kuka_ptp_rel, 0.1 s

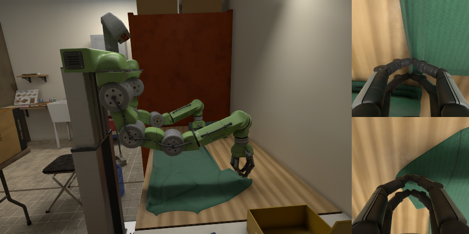R joints 0 16 45 51 130 135 -50, 611 -194 58, 9 0 -100, -100 -1 -9, 0, tips 19 -7 147, 18 6 147, -18 7 145, -18 -7 145. L joints 15 -14 72 50 50 -133 34, 503 308 33, 5 0 -100, -100 1 -5, 0, tips 18 9 144, 18 -6 143, -18 -7 143, -18 7 143. Torso joints 660. Base. Camera 273 -935 533, 5 97 -25, 100 -6 -5

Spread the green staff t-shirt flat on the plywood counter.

R: PTP_REL {A1 -0.13, A2 0.36, A3 -0.07, A4 -0.46, A5 0.31, A6 -0.25, A7 -1.44}
R: GRIP(2.3)
R: SET_thumb({thumb_x 0.0, thumb_y -8.3, thumb_z 0.0})
R: SET_index({index_x 0.0, index_y 7.8, index_z -0.2})
R: SET_middle({middle_x 0.0, middle_y 6.0, middle_z 0.0})
R: SET_ring({ring_x 0.0, ring_y -7.1, ring_z 1.5})
